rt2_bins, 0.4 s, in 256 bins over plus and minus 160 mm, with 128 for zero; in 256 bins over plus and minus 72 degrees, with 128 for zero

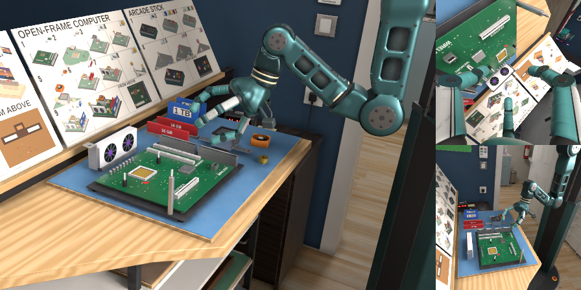R 430 -47 163, 81 10 -58, 57 8 81, 80, tips 0 -48 152, 42 24 153, -42 24 153. Base. Camera 478 946 563, -8 -91 -41, -100 5 7

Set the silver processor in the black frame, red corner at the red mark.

0 117 90 121 107 137 144 117 128 128 128 128 128 128 128 128 128 128 128 128
